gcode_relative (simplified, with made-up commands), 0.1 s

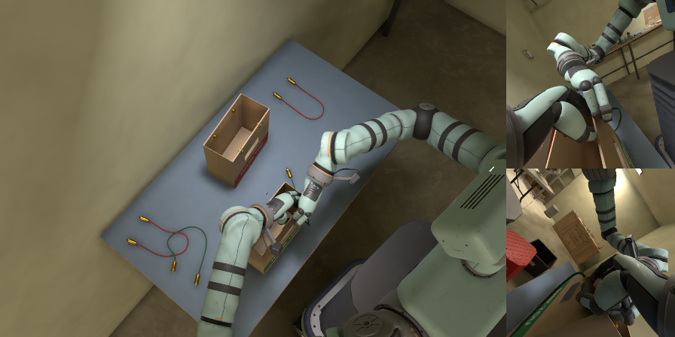R 367 117 163, 2 41 -91, -33 87 38, 1, tips 21 30 89, 16 47 91, 6 38 52. L 382 117 173, -27 -28 -92, -27 94 -21, 28, tips 8 -21 104, 14 -62 105, 3 -61 105. Base. Camera 186 440 1310, 28 -27 -92, -68 -73 0

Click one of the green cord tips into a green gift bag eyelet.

T1 G91 G1 X0.0 Y0.0 Z0.0 A0.0 B0.0 C0.0 S0.0
T2 G91 G1 X0.0 Y0.0 Z0.0 A0.0 B0.0 C0.0 S30.7
